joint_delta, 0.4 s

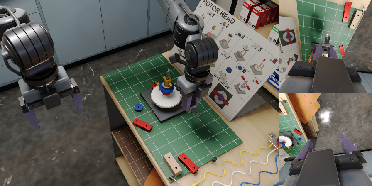R joints -17 7 -18 119 7 -101 12, 313 -168 1127, 0 0 -100, 0 -100 0, 94. L joints -11 2 -6 91 -2 -80 9, 359 213 990, 1 0 -100, 0 -100 0, 24. Torso joints 786. Base. Camera 728 -167 1619, -58 31 -75, 48 88 0

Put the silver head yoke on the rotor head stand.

R500501499500500500501500 L377514491720504401510476 B500500500
